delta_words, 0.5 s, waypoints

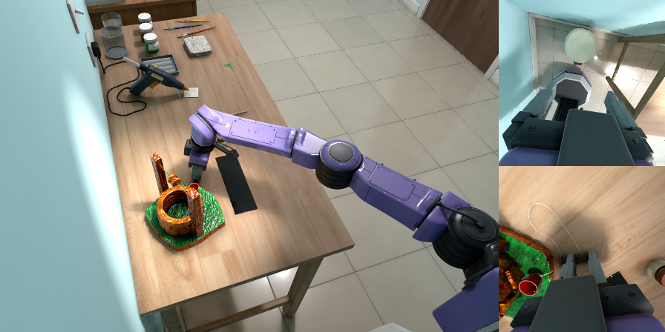R -107 867 655, -17 99 2, 14 0 99, 26. L 121 689 9, 0 100 0, -33 0 94, 94. Camera 881, 4 79 62, 100 -5 0

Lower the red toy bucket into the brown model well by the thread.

R right 22 down 3 near 4 tipnear 1 ccw 3 tipright 7 L right 0 tipaway 0
